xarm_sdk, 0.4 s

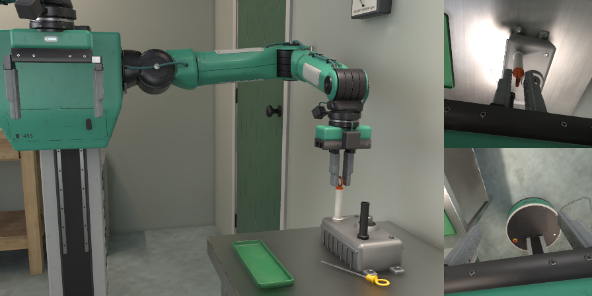R 575 61 332, 0 0 -100, 0 -100 0, 110. L 450 624 157, 0 -1 -100, 0 100 -1, 18. Camera 1280 157 392, -96 23 -18, 23 97 0
right.set_servo_cartesian([574.6, 61.0, 332.3, 179.9, 0.1, 0.0])
right.set_gripper_position(850)
left.set_servo_cartesian([450.0, 624.0, 156.8, -179.6, -0.1, 179.9])
left.set_gripper_position(138)

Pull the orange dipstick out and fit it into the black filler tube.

right.set_servo_cartesian([574.4, 60.7, 332.4, 179.9, 0.1, 0.0])
left.set_servo_cartesian([449.6, 623.8, 152.1, -179.5, -0.2, 180.0])
left.set_gripper_position(115)
